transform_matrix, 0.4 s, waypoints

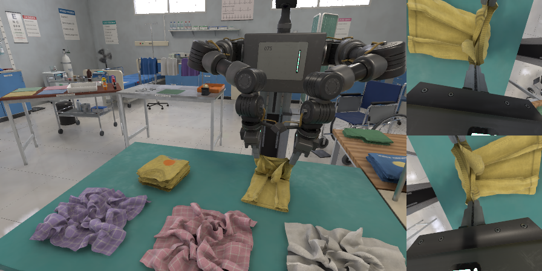R 519 -62 896, -26 17 -95, 96 -6 -28, 2. L 527 67 892, -26 -17 -95, -96 10 25, 2. Base. Camera 1306 -47 1277, -89 -25 -37, -27 96 0
right matrix: 0.105 0.959 -0.262 0.519 0.984 -0.062 0.167 -0.062 0.144 -0.276 -0.950 0.896; gripper: 0.002
left matrix: -0.056 -0.963 -0.264 0.527 -0.979 0.104 -0.174 0.067 0.195 0.249 -0.949 0.892; gripper: 0.002
base: 0.000 0.000 0.000

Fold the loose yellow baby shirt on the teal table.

right matrix: 0.105 0.958 -0.268 0.565 0.984 -0.060 0.169 -0.067 0.146 -0.281 -0.949 0.876; gripper: 0.000
left matrix: -0.056 -0.962 -0.267 0.570 -0.979 0.105 -0.175 0.064 0.196 0.251 -0.948 0.872; gripper: 0.000
